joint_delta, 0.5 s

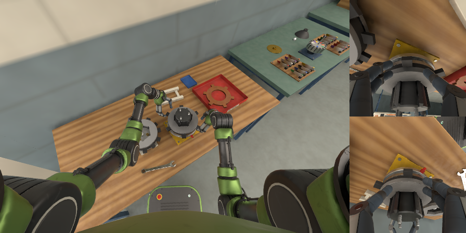R joints 1 -8 115 3 -61 -152, 510 -176 953, 16 34 -93, -93 36 -3, 62, tips 0 -41 146, 12 39 146, -12 39 147. L joints -7 27 67 41 -68 151, 628 32 929, -23 -34 -91, 79 -62 3, 63, tips 0 41 146, 12 -39 146, -12 -38 147. Torso joints 728. Base. Camera 102 -3 1718, 52 -2 -85, -3 -100 0

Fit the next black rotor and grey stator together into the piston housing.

R270538605277280697501t500501500i500500500m500500500 L569468587482378377501t500500500i500500500m500500500 B500500500
